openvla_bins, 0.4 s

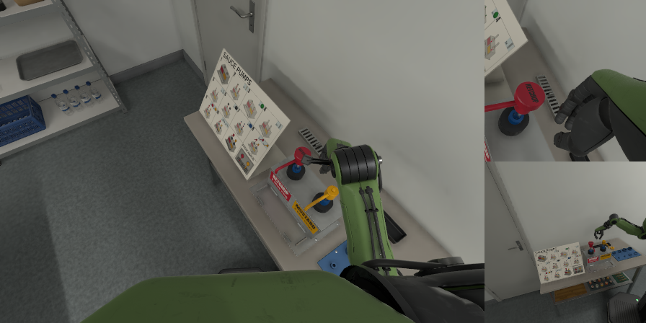R 231 13 658, -1 50 87, 36 -81 47, 11, tips 15 34 124, 24 60 125, 6 60 125, -10 40 65. Base. Camera 878, 0 -50 -87

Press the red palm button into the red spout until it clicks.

99 90 150 128 112 98 32 128 128 128 128 128 128 128 128 128 128 128 128 128 128 128
